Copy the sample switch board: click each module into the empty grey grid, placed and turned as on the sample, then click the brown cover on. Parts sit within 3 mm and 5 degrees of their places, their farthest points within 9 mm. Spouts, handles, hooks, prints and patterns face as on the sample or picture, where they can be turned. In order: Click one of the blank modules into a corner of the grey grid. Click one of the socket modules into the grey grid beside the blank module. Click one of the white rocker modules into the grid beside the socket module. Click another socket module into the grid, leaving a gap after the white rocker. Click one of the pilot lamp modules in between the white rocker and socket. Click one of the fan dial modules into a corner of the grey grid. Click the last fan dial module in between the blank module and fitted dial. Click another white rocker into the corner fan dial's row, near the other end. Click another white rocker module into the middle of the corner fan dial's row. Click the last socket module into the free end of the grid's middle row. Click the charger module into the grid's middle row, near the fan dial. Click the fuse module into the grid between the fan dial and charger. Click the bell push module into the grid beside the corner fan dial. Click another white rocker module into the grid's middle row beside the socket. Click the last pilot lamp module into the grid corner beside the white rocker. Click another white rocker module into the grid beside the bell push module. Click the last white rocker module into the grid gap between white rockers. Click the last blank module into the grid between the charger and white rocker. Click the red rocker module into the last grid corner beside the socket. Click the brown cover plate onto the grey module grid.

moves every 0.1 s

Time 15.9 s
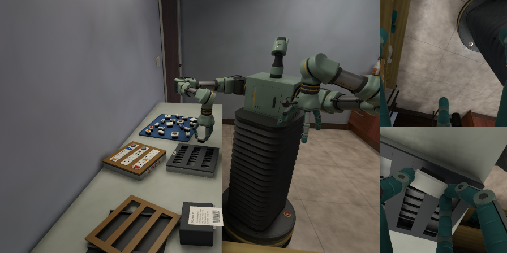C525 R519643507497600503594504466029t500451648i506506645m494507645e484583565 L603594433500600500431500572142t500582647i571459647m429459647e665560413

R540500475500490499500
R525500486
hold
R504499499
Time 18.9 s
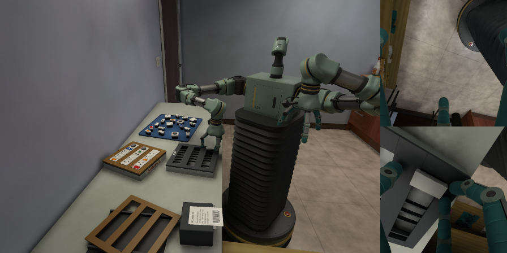C525 R529653500498600503597503476047t500437646i513509645m487509645e487590553 L603594433500600500431500572142t500582647i571459647m429459647e665560413

Ri499497501m502497501
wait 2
Rm500499501
Rm500498501
Rm500498501
Ri499499500m500498501
hold
R500498502m500498499
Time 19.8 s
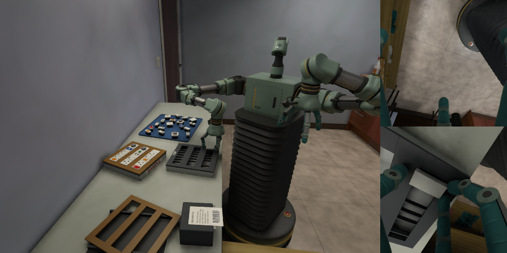C525 R529653500498600503597503476042t500441646i512507646m488507648e487590553 L603594433500600500431500572142t500582647i571459647m429459647e665560413

R501495501m500498498
R502491501i500499501m499499498
R501487501i500499500m499499498
R499486502499500499500m499500498
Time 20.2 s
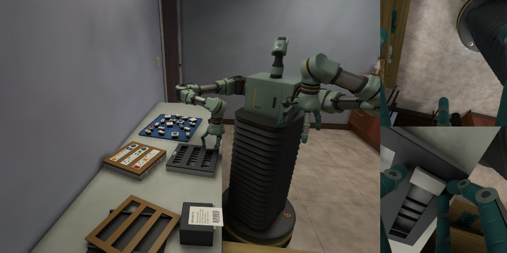C525 R529651500498600502597503476041t500441646i512507647m488506646e487589553 L603594433500600500431500572142t500582647i571459647m429459647e665560413

R493489504498500499500m500501500
R488493505497501498500i500501500m500501501
R488497505
Rt500501500m501500501
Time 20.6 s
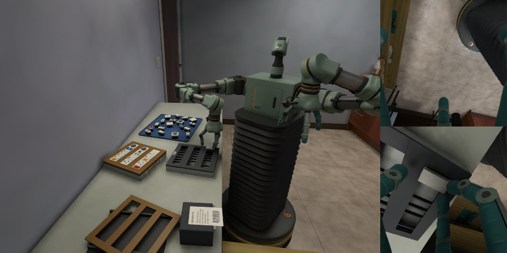C525 R526649500499600500597501475042t500441646i511507646m487507646e486588557 L603594433500600500431500572142t500582647i571459647m429459647e665560413

R497499502
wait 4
R500499502
hold
R500500502
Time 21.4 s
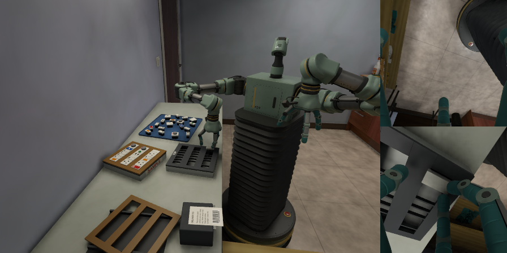C525 R526649501500600500597500475041t500442646i511507647m488507646e485588558 L603594433500600500431500572142t500582647i571459647m429459647e665560413

hold
hold
Rt500519500i496497500m505497500
Rt500518501
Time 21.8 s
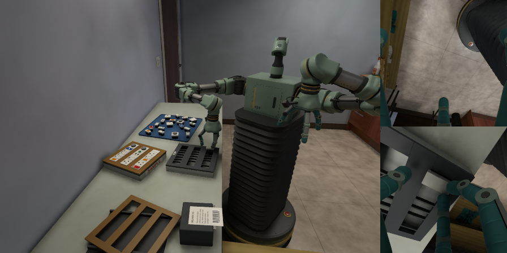C525 R525649501500600500597500475032t500452647i510506647m490505647e485588558 L603594433500600500431500572142t500582647i571459647m429459647e665560413

Rt500517501m504498500
Rt500515500
Rt500515500
Rt500512499
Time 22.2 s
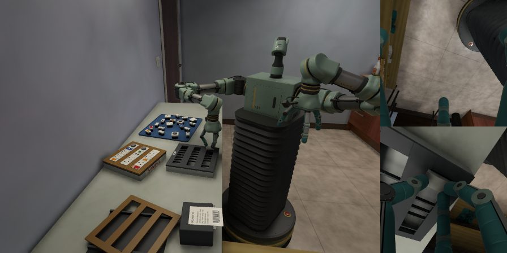C525 R525649501500600500597500475015t500471647i508504647m493504647e485588558 L603594433500600500431500572142t500582647i571459647m429459647e665560413

hold
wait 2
R500503501
R501507501
R501510501
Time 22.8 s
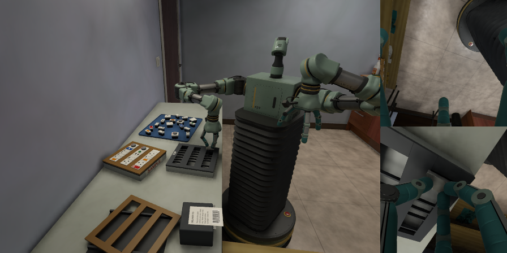C525 R525650501500600500597500475012t500475646i508504647m493504647e485589558 L603594433500600500431500572142t500582647i571459647m429459647e665560413

R501511502i499500500
R501515502
R501518502i498500501
R501518502501500499500t500501501i498501501
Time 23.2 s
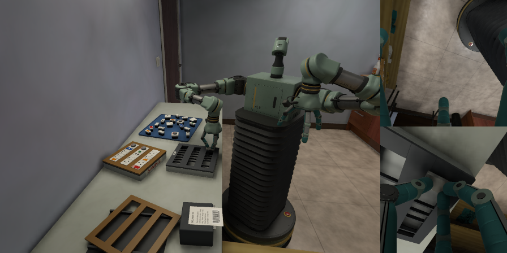C525 R526652501499600499597501475011t500475646i507503646m493503646e485590558 L604594433500600500431500572142t500582647i571459647m429459647e665560413

Ri498502502m500502502
Rt500502501i499503502
R500514502i500504503m500503503
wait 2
R500501502
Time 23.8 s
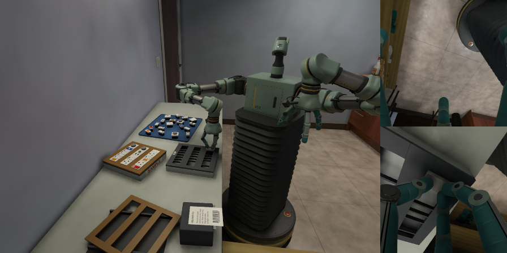C525 R526652501499600499597501475009t500476647i506503647m494503647e485590558 L604594433500600500431500572142t500582647i571459647m429459647e665560413

R498489504501499499500t500499499i502502499m499501499
R489477513501495499500i503503500m499502499
R479467524500490500500i501501498
R467470537499485500500i500500499
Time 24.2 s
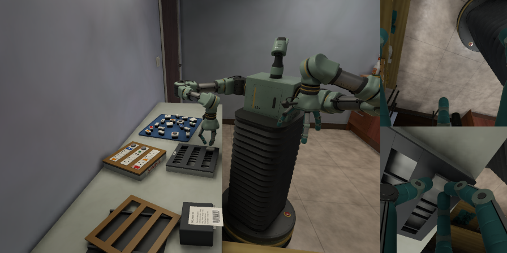C525 R522645504500600501598500481013t500475646i508505646m493505646e485586562 L603594433500600501431500572142t500582647i571459647m429459647e665560413

R459481546499481500500i499499500m500499500
R453492552500478500500
R451497554500477500500m501499500
R453499556501476500500m501500500
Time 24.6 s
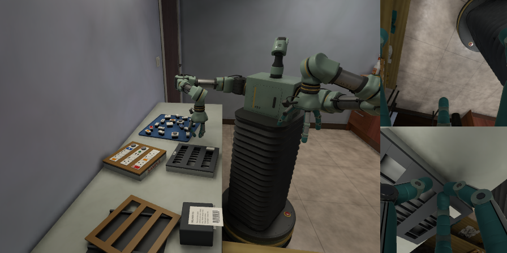C525 R507642520500600500600500504012t500475646i507504647m492504647e484582584 L603594433500600500431500572142t500582647i571459647m429459647e665560413

R456499558500476500500
R460499560500475500500
R462499562500476500500
R465499564500475501500
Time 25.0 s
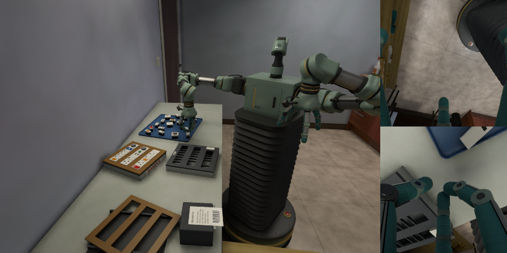C525 R493643539501600500595500530012t500475646i508504647m493504647e488581606 L603594433500600500431500572142t500582647i571459647m429459647e665560413

R467499565501475501500
R470499566501475501500
R471499567501475500500
R474499568500476500500
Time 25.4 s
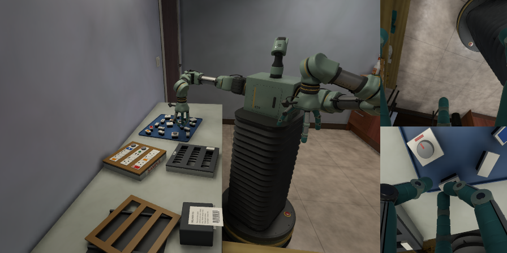C525 R482643559500600500584500555012t500475646i508504647m493504647e497583626 L603594433500600500431500572142t500582647i571459647m429459647e665560413

R475499568500476500500
R476499569500475501500
R476498569500475501500
R476498569501475501500
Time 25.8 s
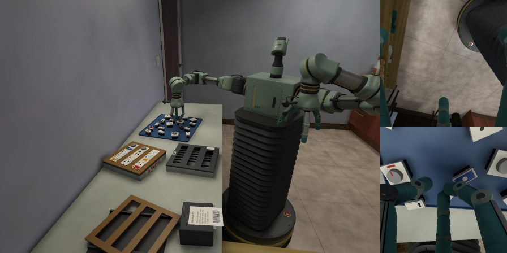C525 R474643581500600499566501575012t500475646i508504647m493504647e508587640 L603594434500600500431500572142t500582647i571459647m429459647e665560413

R477499569501475500500e528511524
R477499568501475500500e524510520
R477499568501475500500e521508517
R477498568500475500500e518503514
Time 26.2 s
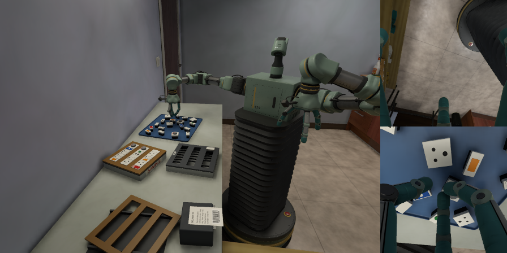C525 R465643602500600500544500590012t500475646i508504647m493504647e517590648 L603594434500600500431500572142t500582647i571459647m429459647e665560413

R477498568500475501500e515501511
R477499569500476501500e509500507
R477500568501476501500
R477505567501476500500
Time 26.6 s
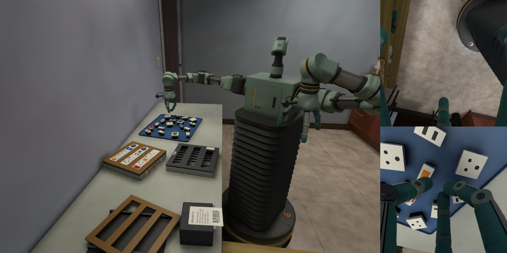C525 R457643624500600499519501598012t500475646i508504647m493504647e521590652 L603594434500600500431500572142t500582647i571459647m429459647e665560413

R479511562501477500500
R484518547501482501500
R490522531501488501500
R496517515
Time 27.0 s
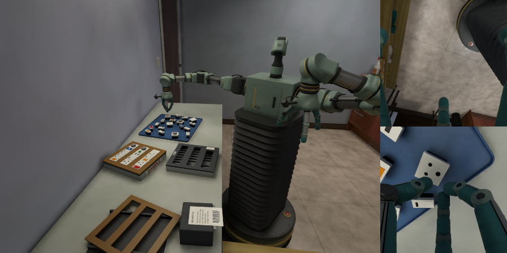C525 R451649639500600500500500600012t500475646i508504647m493504647e521589651 L603594434500600500431500572142t500582647i571459647m429459647e665560413

hold
hold
hold
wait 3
R502498499
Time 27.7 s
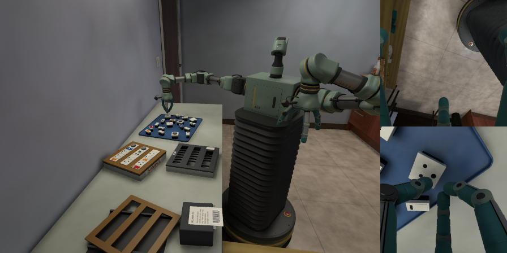C525 R451651640500600500499500600012t500475646i508504647m493504647e520589651 L603594434500600500431500572142t500582647i571459647m429459647e665560413

hold
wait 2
Rt500486501i503502500m497502500
Rt500480503
Rt500480502
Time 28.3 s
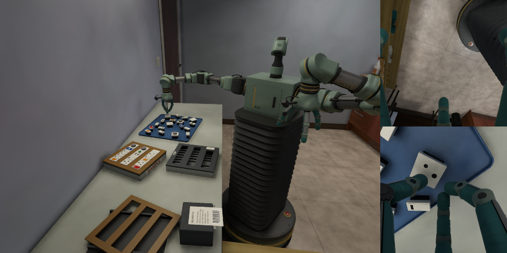C525 R451651639500600500499500600023t500463648i509505647m491505646e521589651 L603594434500600500431500572142t500582647i571459647m429459647e665560413

Rt500481500i501501500
Rt500484498
Rt500488498
hold
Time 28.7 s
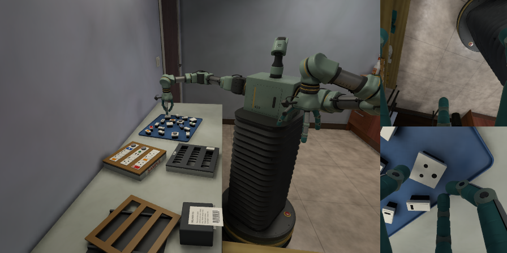C525 R451651639500600500499500600038t500442647i510506647m490506647e521589651 L603594434500600500431500572142t500582647i571459647m429459647e665560413

hold
hold
R501508499500498500500
R501517498500497500500
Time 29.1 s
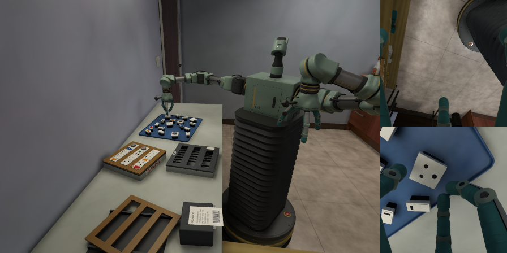C525 R451652639500600500498500600040t500440647i510506647m490506647e521589651 L603594434500600500431500572142t500582647i571459647m429459647e665560413

R501523498
R501521499500498501500e497505498
R501514500e499506499
hold
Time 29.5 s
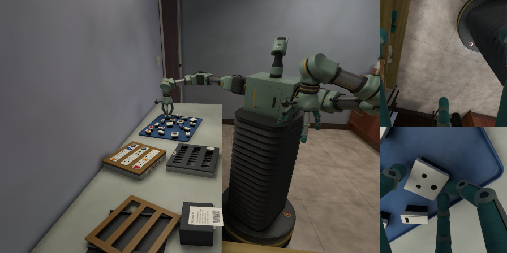C525 R451659639500600500496500600040t500440647i510506647m490506647e520591651 L603594434500600500431500572142t500582647i571459647m429459647e665560413

hold
hold
hold
Rt500513500i492495496m508495496
Rt500521500i489493493m512493493
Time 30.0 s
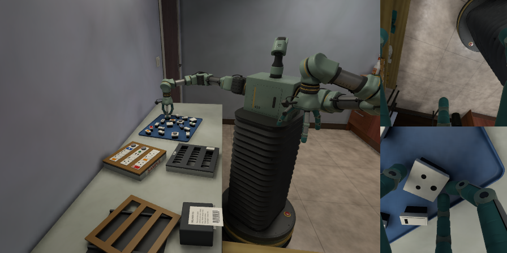C525 R451659639500600500496500600036t500443647i509505646m491505646e520591651 L603594434500600500431500572142t500582647i571459647m429459647e665560413

Rt500520500i490494493m511494493
Rt500522498i488492491m512492491
Rt500525496
hold
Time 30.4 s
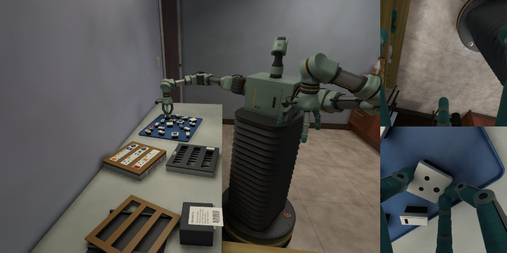C525 R451659639499600500496500600028t500451648i506506645m494506645e520591651 L603594434500600500431500572142t500582647i571459647m429459647e665560413

Rt500523496m511490492
Rt500522496i489489492
Rm511489492
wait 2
R501485500
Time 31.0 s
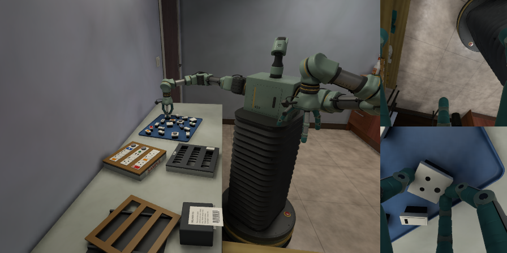C525 R451659639500600500496500600029t500451647i506507645m494507645e520591651 L603594434500600500431500572142t500582647i571459647m429459647e665560413

R502472498
R504458492499498500500
R508453483499496500500
R515461468500492500500
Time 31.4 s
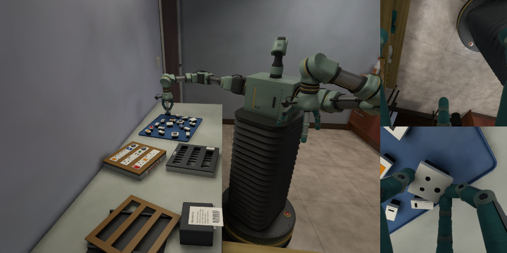C525 R452647636499600499494501600029t500451647i506507645m494507645e521589652 L603594434500600500431500572142t500582647i571459647m429459647e665560413

R522474453500488499500e502499501
R527487441500485499500
R529494436500484499500
R529498434500484500500
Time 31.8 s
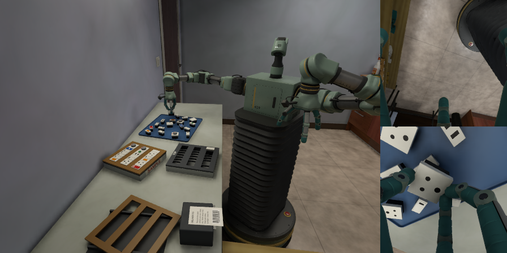C525 R460643618500600500478500598029t500451647i506507645m494507645e522589652 L603594434500600500431500572142t500582647i571459647m429459647e665560413

R530499433499484500500
R530499433499483499500
R530499433499483499500
R530499434499483499500
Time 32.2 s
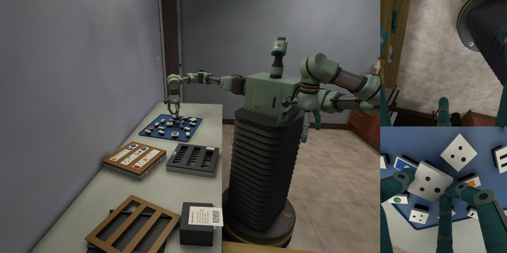C525 R470643597500600500460500592029t500451647i506507645m494507645e518588649 L603594434500600500431500572142t500582647i571459647m429459647e665560413

R530500433499483499500
R530499433499483499500
R530499433499483500500
R530499434499484500500
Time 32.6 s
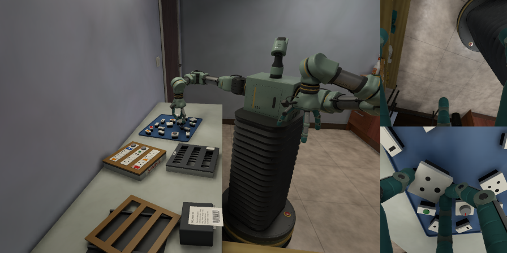C525 R479643576501600500444501583029t500451647i506507645m494507645e509587641 L603594433500600500431500572142t500582647i571459647m429459647e665560413

R530500434499484500500e464491459 Le499499500
R530500434499483499500
R530499434499483499500
R530499434499483499500
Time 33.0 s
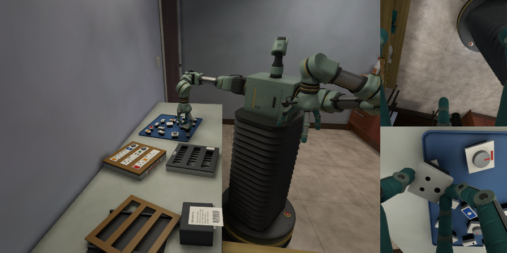C525 R489644555501600499430501571029t500451647i506507645m494507645e498584627 L603594433500600500431500572142t500582647i571459647m429459647e665560413

R530499434499483500500
R530499434499483500500
R530499434499483500500
R530500434499484499500e477495428
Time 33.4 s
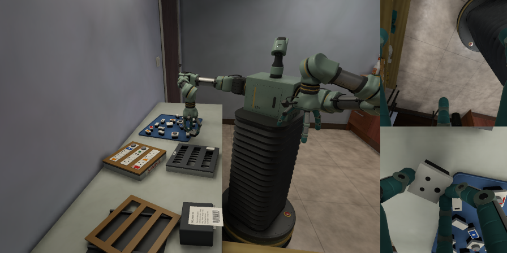C525 R498644534502600499418502557029t500451647i506507645m494507645e488582607 L603594433500600500431500572142t500582647i571459647m429459647e665560413

R530500434499484499500e482496424
R530500434498484500500e487495425
R529499434498483500500e492497425
R529499434498483500500
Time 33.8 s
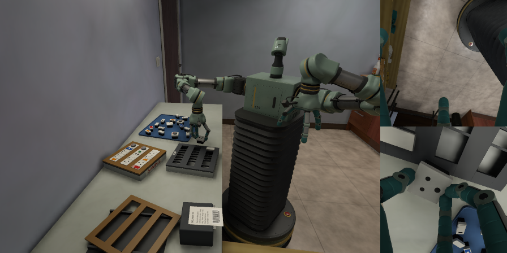C525 R508644513502600499409503541029t500451647i506507645m494507645e484580583 L603594433500600500431500572142t500582647i571459647m429459647e665560413

R528499437499484500500
R525500446499486500500
R520500459499489500500
R512499475
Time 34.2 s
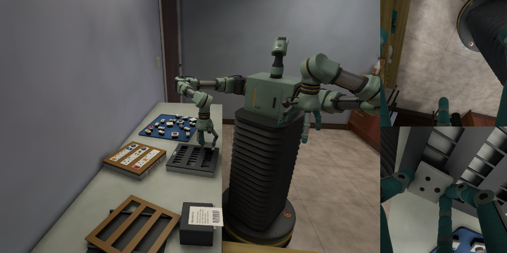C525 R516645496503600499404503527029t500451647i506507645m494507645e485580562 L603594433500600500431500572142t500582647i571459647m429459647e665560413

hold
hold
hold
hold
hold
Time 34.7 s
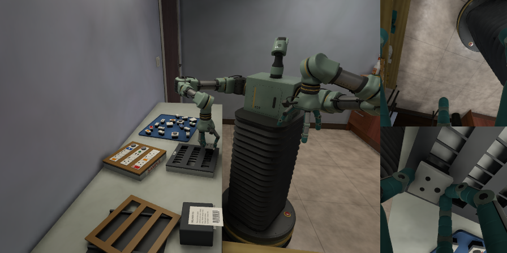C525 R516644494503600498403503525029t500451647i506507645m494507645e486580558 L603594433500600500431500572142t500582647i571459647m429459647e666560413

hold
hold
R500499503
hold
hold
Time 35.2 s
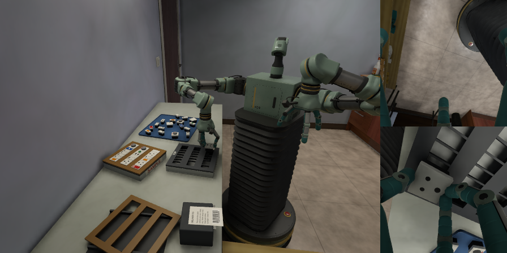C525 R516644494503600498403503525029t500451647i506507645m494507645e485580559 L603594433500600500431500572142t500582647i571459647m429459647e666560413

hold
R500499501
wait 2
R501505502499500500500
R501511502
R501515502498500500500
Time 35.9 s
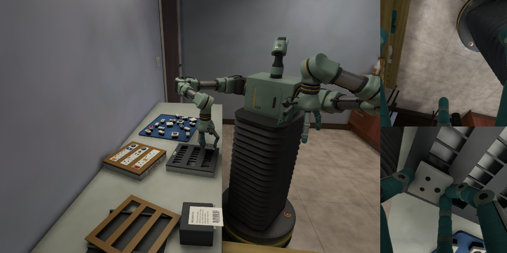C525 R516646494503600498403503525029t500451647i506507645m494507645e485581559 L603594433500600500431500572142t500582647i571459647m429459647e665560413

R501515502
R501514502
R500513502
R500512501
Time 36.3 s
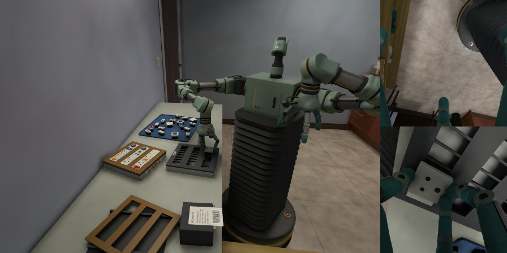C525 R516651494503600496403504525029t500451647i506507645m494507645e485584560 L603594433500600500431500572142t500582647i571459647m429459647e665560413

R500511501
R501508501
hold
hold
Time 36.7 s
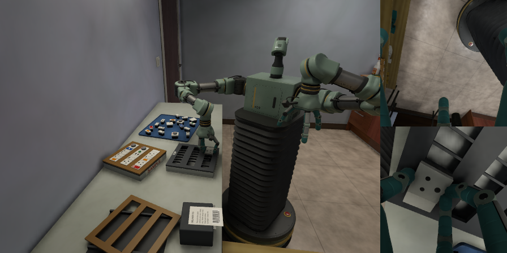C525 R516654494503600496403504525029t500451647i506507645m494507645e485586559 L603594433500600500431500572142t500582647i571459647m429459647e666560413

hold
Rt500496500i503501499m497501499
Rt500478498i506504500m494503500
Ri506504500m494503500
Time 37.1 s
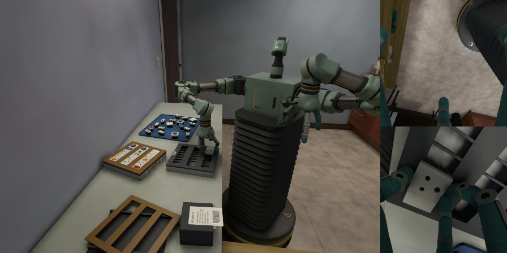C525 R516654494503600496403504525036t500445647i508508644m492508644e485586559 L603594433500600500431500572142t500582647i571459647m429459647e665560413

Rt500481497i506503499m493503499
R500499501t500501500i502501500m496502500
Rt500509501i500499501m499500501
Rt500511502i499497502m501498502
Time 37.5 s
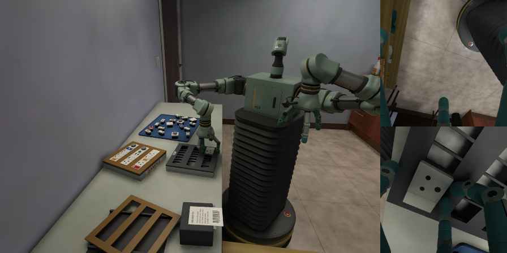C525 R516654494503600496403504525051t500434646i513511645m487511644e485586560 L603594433500600500431500572142t500582647i571459647m429459647e665560413

Rt500507501m503496502
Ri498495501m505494500
Ri497494501m504493500
Rm503493501
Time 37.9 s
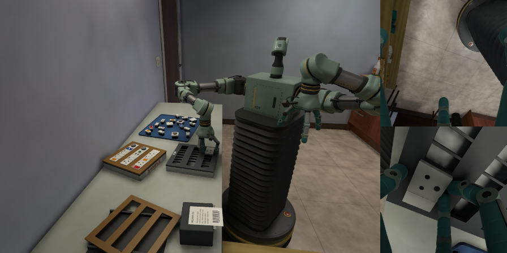C525 R516654494503600496403503525040t500441647i511507646m490506646e485586560 L603594433500600500431500572142t500582647i571459647m429459647e665560413

Rm502495501
Ri500498500m500498500
Ri501500498m498500499
R502500500i504504500m494504500
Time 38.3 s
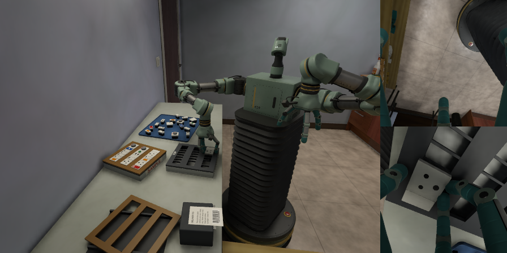C525 R516654494502600496403503525039t500441647i511506646m490505646e485586560 L603594433500600500431500572142t500582647i571459647m429459647e665560413

R501495501i505506500m494504500
R500489501i505506499m494505499
R501483501501500501500i502503499m496503499
R504484500t500501500i499498500m501500500
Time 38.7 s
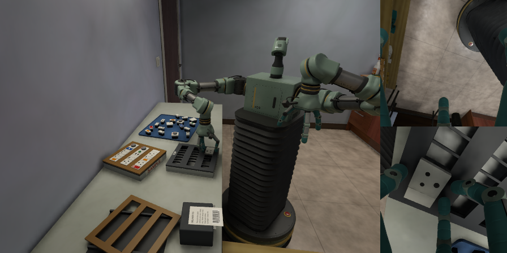C525 R516651494502600497403503525048t500441647i515511646m485510645e485584560 L603594433500600500431500572142t500582647i571459647m429459647e666560413

R511488497503499502500i497496501m503498501
R512494496503499502500m503497501
R510497497
hold
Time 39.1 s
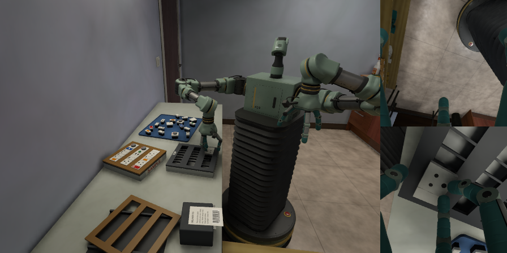C525 R519649493500600500403500525042t500442647i512507647m487507646e486582555 L603594433500600500431500572142t500582647i571459647m429459647e666560413

Rm501499500
hold
hold
Rt500522500i495497500m505497500
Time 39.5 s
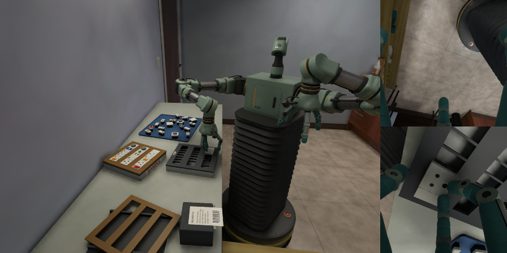C525 R519649493500600500403500524041t500442647i512507647m488507646e486582555 L603594433500600500431500572142t500582647i571459647m429459647e665560413

Rt500520500
Rt500519500
Rt500516500
Rt500514499
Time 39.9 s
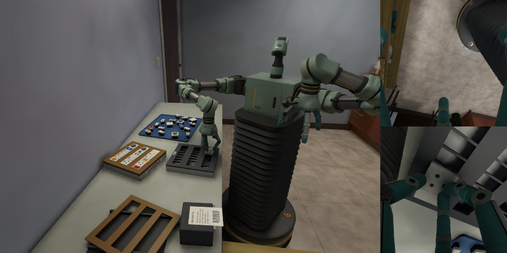C525 R519649493500600500403500524017t500469648i507505647m492504647e486582555 L603594433500600500431500572142t500582647i571459647m429459647e665560413

hold
hold
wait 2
R501503502500501500500
R501507502
